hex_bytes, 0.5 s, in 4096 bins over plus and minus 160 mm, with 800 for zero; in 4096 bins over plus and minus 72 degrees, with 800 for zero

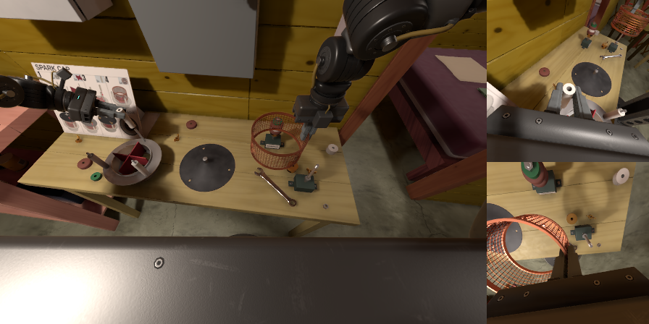R 182 362 314, 0 100 0, 100 0 0, 3. L -431 397 450, 82 53 22, 27 0 -96, 20. Base. Camera 619, 0 85 53, 100 0 0

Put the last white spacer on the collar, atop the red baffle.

800800800800800800FFF7817FF856800800800D88800800800
